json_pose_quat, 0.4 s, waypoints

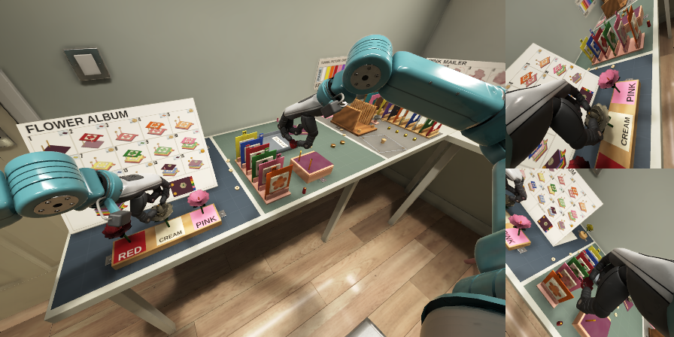R 499 -326 203, 0 -1 -100, 98 22 0, 10, tips 17 28 106, 18 63 108, 6 44 71. L 546 33 96, 3 -3 -100, -74 67 -4, 10, tips 18 -28 106, 18 -64 108, 6 -44 68. Base. Head -28 40. Camera 191 -40 460, 68 -36 -64, -47 -88 0
{"right": {"position": [0.499, -0.326, 0.203], "rotation": [0.003, 0.625, 0.781, -0.002], "gripper": 0.010, "thumb": [0.017, 0.028, 0.106], "index": [0.018, 0.063, 0.108], "middle": [0.006, 0.044, 0.071]}, "left": {"position": [0.546, 0.033, 0.096], "rotation": [0.006, -0.404, 0.914, -0.019], "gripper": 0.010, "thumb": [0.018, -0.028, 0.106], "index": [0.018, -0.064, 0.108], "middle": [0.006, -0.044, 0.068]}, "base": [0.000, 0.000, 0.000], "head": [-0.489, 0.698]}

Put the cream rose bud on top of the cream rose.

{"right": {"gripper": 0.009, "thumb": [0.017, 0.029, 0.106], "index": [0.018, 0.061, 0.107]}, "left": {"position": [0.546, 0.033, 0.101], "thumb": [0.017, -0.029, 0.106], "index": [0.018, -0.065, 0.108], "middle": [0.006, -0.044, 0.074]}}
